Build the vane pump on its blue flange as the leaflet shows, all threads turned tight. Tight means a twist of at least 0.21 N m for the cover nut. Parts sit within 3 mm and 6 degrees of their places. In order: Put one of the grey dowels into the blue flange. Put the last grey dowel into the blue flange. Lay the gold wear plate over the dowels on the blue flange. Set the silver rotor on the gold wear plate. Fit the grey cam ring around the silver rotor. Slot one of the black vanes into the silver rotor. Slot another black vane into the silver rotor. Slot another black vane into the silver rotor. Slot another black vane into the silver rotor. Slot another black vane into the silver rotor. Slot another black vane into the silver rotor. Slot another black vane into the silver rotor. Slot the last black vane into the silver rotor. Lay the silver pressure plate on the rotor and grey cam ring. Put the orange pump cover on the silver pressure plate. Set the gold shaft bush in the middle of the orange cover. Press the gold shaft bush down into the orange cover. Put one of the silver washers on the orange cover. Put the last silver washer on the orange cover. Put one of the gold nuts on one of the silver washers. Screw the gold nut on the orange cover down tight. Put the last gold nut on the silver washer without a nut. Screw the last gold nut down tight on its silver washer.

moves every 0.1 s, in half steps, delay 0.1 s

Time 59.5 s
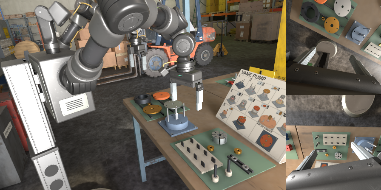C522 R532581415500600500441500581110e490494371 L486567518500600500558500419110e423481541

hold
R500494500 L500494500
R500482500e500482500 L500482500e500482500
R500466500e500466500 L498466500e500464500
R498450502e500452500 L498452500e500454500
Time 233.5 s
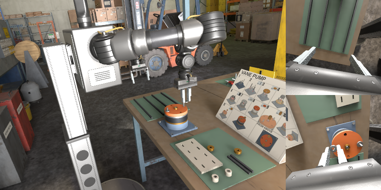C522 R545611489500600500407500463022e559517436 L483612597509597477407500463110e430522647

R496520510e501498518
R500518500e500506508
hold
hold
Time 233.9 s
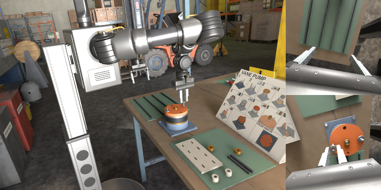C522 R543613493500600500407500463022e559517442 L483612597510597477407500463110e430521647

hold
hold
R500506500
R500512500
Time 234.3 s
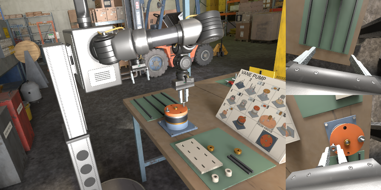C522 R543613493500600500407500463022e559517442 L483612597510597477407500463110e430522647

R500520500
R500524500
R498526500
R500524500
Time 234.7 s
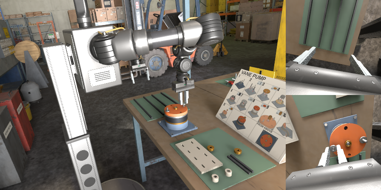C522 R543617493500600500407500463022e559520442 L483612597510597477407500463110e430522647

hold
R500506500
R500500500
hold
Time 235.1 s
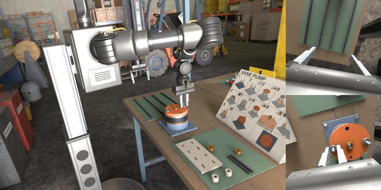C522 R543620493500600500407500463022e559522442 L483612597510597477407500463110e430522647

hold
R500500500500500500513
hold
hold
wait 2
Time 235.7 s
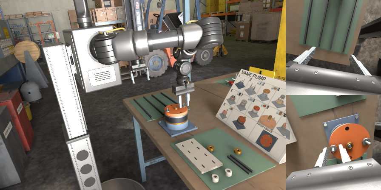C522 R543620493500600500407500463035e559522442 L483612597510597477407500463110e430522647

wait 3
R500486500
R500470500
R500456498500498500500e498460492
R498454494500492500500
R505470476500476500500
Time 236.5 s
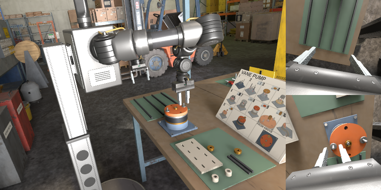C522 R543615493500600500407500462035e559518442 L483612597510597477407500463110e430522647

R512494452500460500508
R523516425500450500500
R528528407500448500500
R528538399500448500500
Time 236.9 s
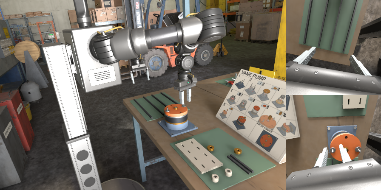C522 R545613485500600500419500441043e558516432 L483612598510597477407500463110e430521647

R528540397500450500500e480522401
R526542401500454500500e476520407
R526540403500456500500
R526544401500454500500e466534409
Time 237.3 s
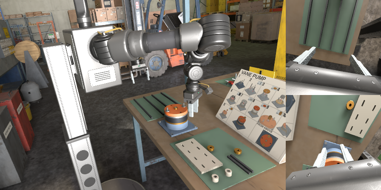C522 R551620465500600501444500417043e555520412 L483612597510597477407500463110e430522647

R528546401500454498500e462538410
R528548401500454498500e459534420 Le500502500
R528548405500450498500e461528432 Le500502500
R525548417500448500500e464528445
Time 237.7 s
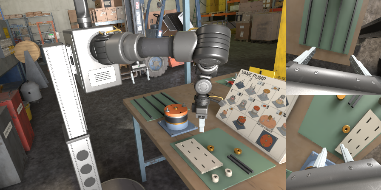C522 R556630444500600500472500404043e547527394 L483612597510597477407500463110e430522647

R519546431498450500500e472528459
R512536458500462498500
R505524482500478498500
R500512498500490500500
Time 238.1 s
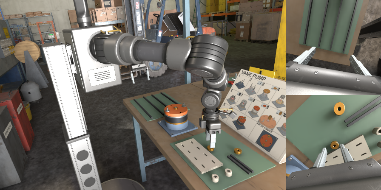C522 R560639430500600500505500400043e541532385 L483612597510597477407500463110e430522647

hold
R500500502
hold
hold
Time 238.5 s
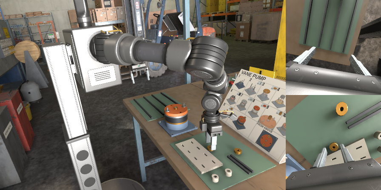C522 R561641430500600500509500400043e542533386 L483612597510597477407500463110e430522647

R500508498
R500516498500498500500
R500522498
R500522500
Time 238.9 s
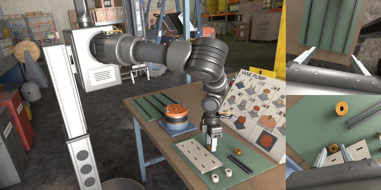C522 R561643430500600500510500400043e542534386 L483612597510597477407500463110e430522647

R500514500
R500504500500498498500
hold
R498500500500500500460
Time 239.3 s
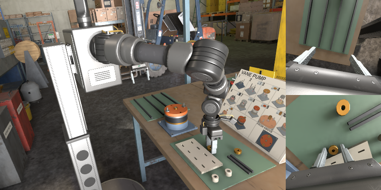C522 R561645430500600500511500401043e542535387 L483612597510597477407500463110e430522647

R500500500500500500460
R500500500500500500460
R500500500500500500460
hold
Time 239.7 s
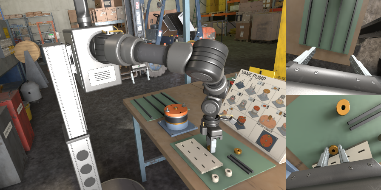C522 R561645430500600500511500401028e542535387 L483612597510597477407500463110e430522647

hold
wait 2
R500482502500496500500
R496460506500492500500
R485432519500480500500
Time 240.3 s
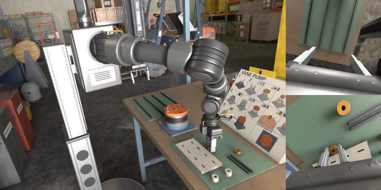C522 R561643430500600500512500401028e542535387 L483612597509597477407500463110e430522647

R471416537500470500500
R458414556500464500500
R445422570498462502500e527464533
R439434582498460502500e536464557
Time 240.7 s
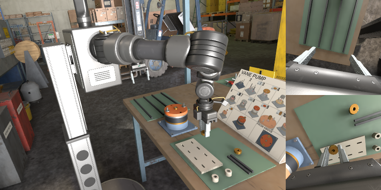C522 R554627438501600501532500405028e542529385 L483612597510597477407500463110e430522647

R434444587500460502500e543464576
R432454589500462500500e545476588
R430458593500462500500e548474606
R428466593500460502500e545476618
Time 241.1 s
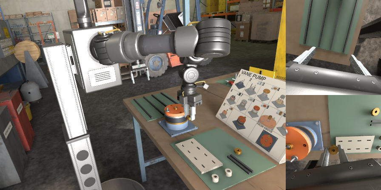C522 R541616456501600500557500418028e550522399 L483612597509597477407500463110e430522647

R430474593500460502500e539478632
R432482587500460502500e527486637
R437486584500460500500e518476639
R445494570500460500500e509472622
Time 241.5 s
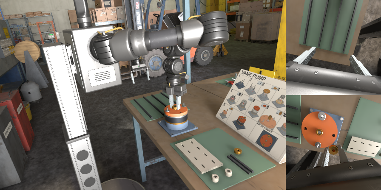C522 R526611476500600500580500440028e559516433 L483612597509597477407500463110e430522647

R458502554500464500500e502486596
R475508531502474502500e498502552
R489512514502484502500
R498508502502492500500
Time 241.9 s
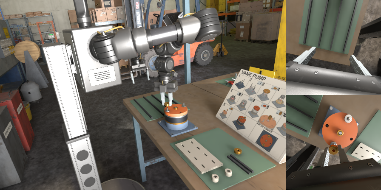C522 R520612484500600500590500456028e559515446 L483612598510597477407500463110e430522647

R500504498
hold
hold
hold
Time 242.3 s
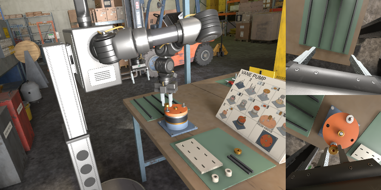C522 R520613484500600501591500458028e559516446 L483612597510597477407500463110e430522647

R500504500
R502510500
R500514498
R500516500
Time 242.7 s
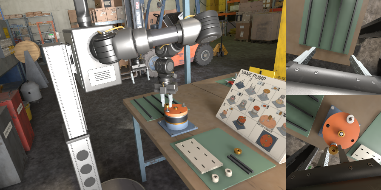C522 R520614484500600500591500458028e559517447 L483612597510597477407500463110e430522647

R500518500
R500518500
hold
hold
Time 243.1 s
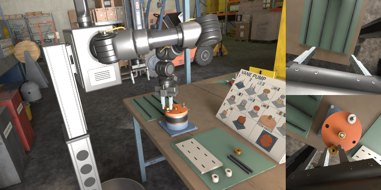C522 R520617484500600500591500458028e559520447 L483612597510597477407500463110e430522647

hold
R498504500500542500500
R498504500500584500500
R498504500500610500500
R498504500500616500500e500494506
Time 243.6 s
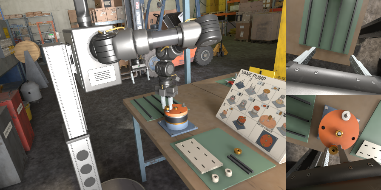C522 R520617484500600500576500435028e559520447 L483612597510597477407500463110e430522647

R498504500500620500500
R498504500500620500500
R498504500500620500500
R498504500500620500500e500498506
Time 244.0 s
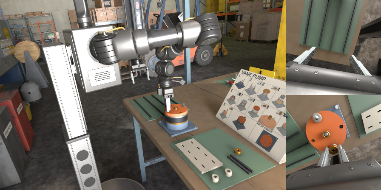C522 R520617484500600500505500400028e559519447 L483612597510597477407500463110e430522647

R498504500500622500500
R498504500500620500500
R498504500502620500500e500494502
R498504502502620500500
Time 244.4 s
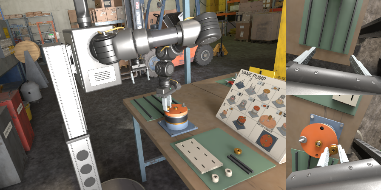C522 R520617484500600500429500430028e559519448 L483612597510597477407500463110e430522647

R498504502500620500500
R498504502500620500500
R500504502502616500500
R500504502502606500500e498496506
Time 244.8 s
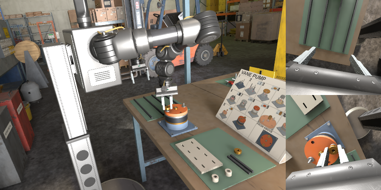C522 R520617484500600500400500504028e559517449 L483612597510597477407500463110e430522647

R500504502500568500500
hold
hold
hold
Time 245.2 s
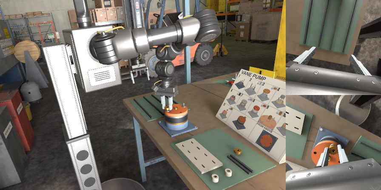C522 R520617484500600500414500551028e558516449 L483612597510597477407500463110e430522647

R500504502500502500512
hold
hold
hold
hold
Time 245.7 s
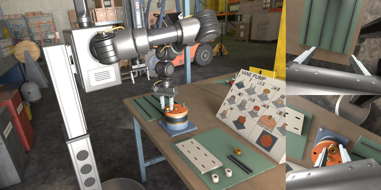C522 R520618484500600500415500552040e558517449 L483612597510597477407500463110e430522647

hold
R498500498500478500500
R500500498500438500500
R500500500500404500500
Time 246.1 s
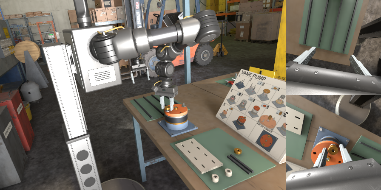C522 R520618484500600500412500548040e559517450 L483612597510597477407500463110e430522647

R500500500500386500500
R500500500500382500500e502502494
R500500500500380500500
R500498500500380500500
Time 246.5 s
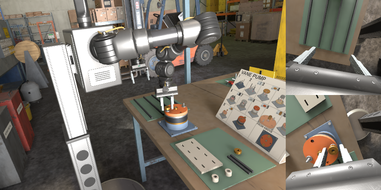C522 R520618484500600500403500477040e559518448 L483612597510597477407500463110e430522647

R500500500500380500500e500506498
R500500500500380500500
R500500500500380500500
R500500498500382500500e500502498
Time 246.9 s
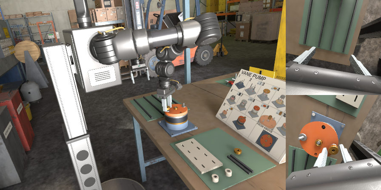C522 R520618484500600500461500408040e559520448 L483612597510597477407500463110e430522647

R500500500500380500500
R500500500500380500500
R498500500500382500500
R500500500500382500500e500504500
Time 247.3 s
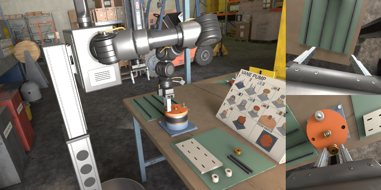C522 R520618484500600500533500406040e559520447 L483612597510597477407500463110e430522647

R500500500500380500500
R500498500500380500500
R500498498500380500500e500504496
R500500500500380500500
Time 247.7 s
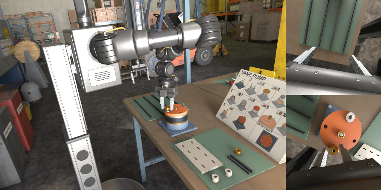C522 R520618484500600500592500461040e559521447 L483612597510597477407500463110e430522647

R500500500500380500500e502502494
R500500500500382500500
R500500500500382500500e502500494
R500500500500382500500
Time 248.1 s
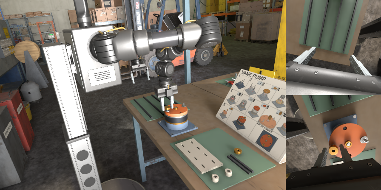C522 R520617484500600500591500542040e559522447 L483612597510597477407500463110e430522647

R500500500500382500500
R500500500500380500500e500504498
R500500500500380500500
R500498500500382500500
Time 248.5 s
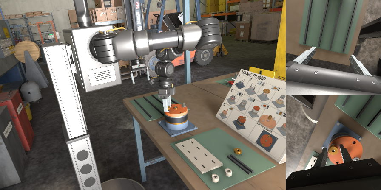C522 R520618484500600500519500598040e559523446 L483612597510597477407500463110e430522647

R498500500500388500500
R500500498500414500500e500498498
R500500498500456500500
hold
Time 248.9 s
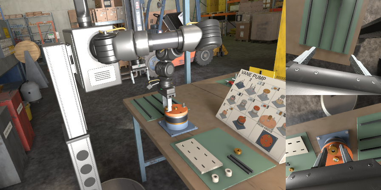C522 R520618484500600500457500590040e559524445 L483612597510597477407500463110e430522647

hold
R500500500500500500460
hold
hold
hold
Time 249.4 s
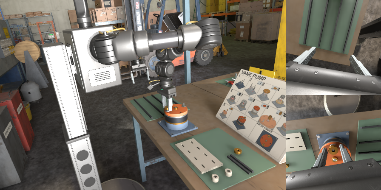C522 R520617484500600500452500588040e559523445 L483612597510597477407500463110e430522647

hold
hold
hold
hold
R500500500500522500500
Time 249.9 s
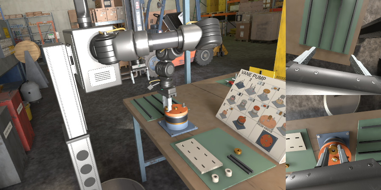C522 R520617484500600500452500588028e559523445 L483612597510597477407500463110e430522647

R500500500500562500500
R500500500500596500500
R500500500500612500500
R500500500500618500500e498494508
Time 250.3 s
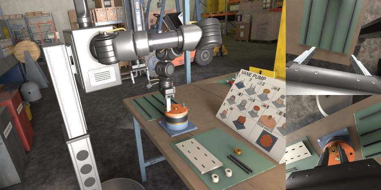C522 R520618484500600500486500599028e559523445 L483612597510597477407500463110e430522647

R500500500500620500500
R500500500500620500500
R500500500500620500500e500494504
R500500500500620500500
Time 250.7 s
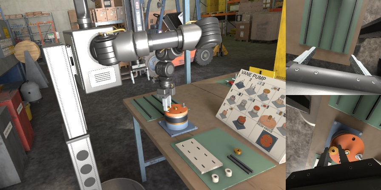C522 R520618484500600500563500577028e559523446 L483612597510597477407500463110e430522647

R500500500500620500500
R500500500500620500500e500492502
R500500500500620500500
R500500500500620500500
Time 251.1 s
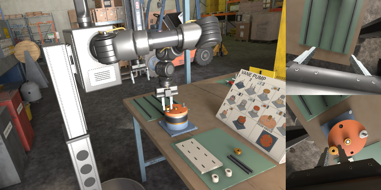C522 R520618484500600500600500493028e559521447 L483612597510597477407500463110e430522647

R500500500502618500500
R500500500502618500500e498492504
R500500500500620500500
R500500500500620500500
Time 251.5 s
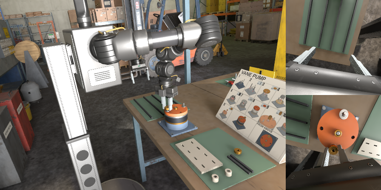C522 R520618484500600500570500429028e559521447 L483612597510597477407500463110e430522647

R500500500500620500500
R500500500500620500500
R500500500500622500500e498492508
R500500500500620500500
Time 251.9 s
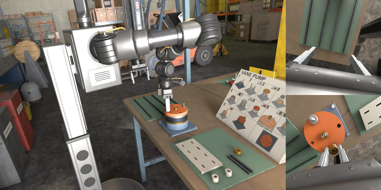C522 R520618484500600500494500400028e559520447 L483612597510597477407500463110e430522647

R500500500500620500500
R500500500500620500500
R500500500500620500500e498496506
R500500500500618500500
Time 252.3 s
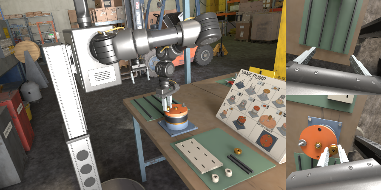C522 R520618484500600500422500438028e559519448 L483612597510597477407500463110e430522647

R500500500500620500500e498492506
R500500500500616500500
R500500500500610500500
R500500500500586500500
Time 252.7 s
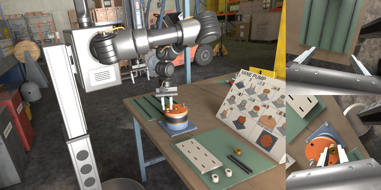C522 R520618484500600500401500515028e559518448 L483612597510597477407500463110e430522647

R500500500500546500500
hold
hold
hold
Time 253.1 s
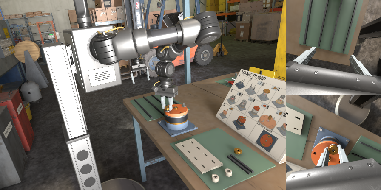C522 R520618484500600500415500552028e559518448 L483612597510597477407500463110e430522647

R500500500500500500512
hold
hold
hold
hold
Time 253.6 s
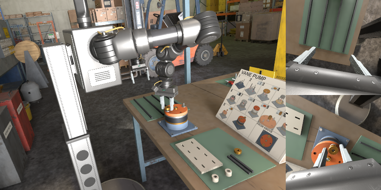C522 R520618484500600500415500552040e559518448 L483612597510597477407500463110e430522647

hold
R498500500500478500500e498496508
R498500500500438500500
R500500500500404500500
R500500500500386500500
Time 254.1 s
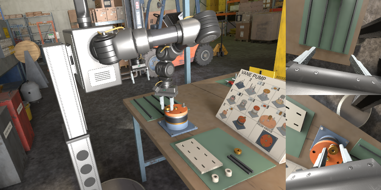C522 R520618484500600500407500536040e559517449 L483612597510597477407500463110e430522647

R500500500500382500500e500502502
R500500500500382500500
R500500500500382500500
R500500500500380500500
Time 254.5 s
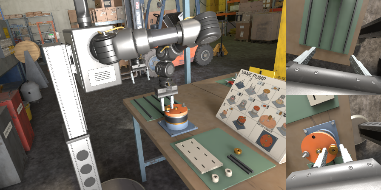C522 R520618484500600500409500458040e559518449 L483612597510597477407500463110e430522647

R500500500500380500500e500504500
R500500498500382500500
R500500500500380500500
R500500500500382500500e500506498
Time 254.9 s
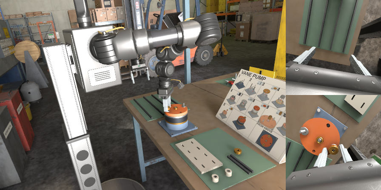C522 R520618484500600500471500404040e559519448 L483612597510597477407500463110e430522647

R500500500502380500500
R500498500502380500500e500500494
R500498500500380500500
R500500500500380500500
